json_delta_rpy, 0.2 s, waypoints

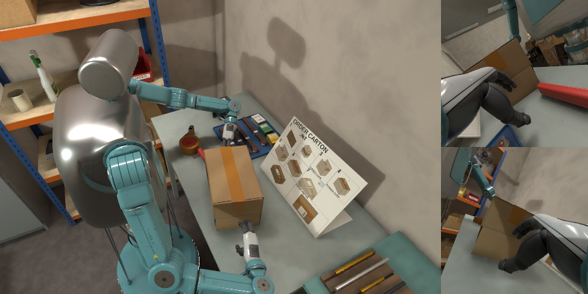R 341 -338 870, -1 73 -69, 46 61 64, 68, tips 15 7 125, 21 89 126, 4 89 125. L 456 97 857, -32 -28 -91, 31 88 -37, 70, tips 15 -4 124, 22 -89 125, 4 -89 125. Base. Camera 109 -772 1795, 26 67 -70, 93 -37 -2

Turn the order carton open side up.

{"right": {"position": {"x": -1.2, "y": 5.0, "z": -0.9}, "rotation": {"roll": 0.7, "pitch": 0.0, "yaw": 1.5}, "grip": 0.73, "thumb": {"thumb_x": 0.0, "thumb_y": -2.4, "thumb_z": 0.0}, "index": {"index_x": 0.0, "index_y": -0.9, "index_z": 0.0}, "middle": {"middle_x": 0.0, "middle_y": 0.2, "middle_z": 0.0}}, "left": {"position": {"x": -8.6, "y": -4.3, "z": 4.7}, "rotation": {"roll": -8.1, "pitch": 8.8, "yaw": 9.9}, "thumb": {"thumb_x": 0.1, "thumb_y": 0.0, "thumb_z": 0.0}, "index": {"index_x": 0.0, "index_y": -0.2, "index_z": 0.0}, "middle": {"middle_x": 0.1, "middle_y": -0.6, "middle_z": 0.0}}}
